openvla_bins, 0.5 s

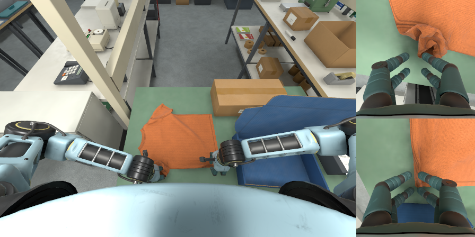R 177 221 618, 0 50 87, 0 -87 50, 10, tips 19 -15 129, 19 12 128, -19 11 128, -19 -11 128. L -115 265 594, 0 50 87, 97 -21 12, 23, tips 19 20 131, 19 -20 131, -19 -20 131, -19 20 131. Base. Head 0 60. Camera 694, 0 -50 -87

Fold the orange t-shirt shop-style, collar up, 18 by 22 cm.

128 129 132 128 128 128 45 128 121 131 128 139 133 128 141 133 128 115 133 130 132 134 128 131 134 50 128 132 129 128 123 130 128 123 130 128 133 130 128 128 128 128 128
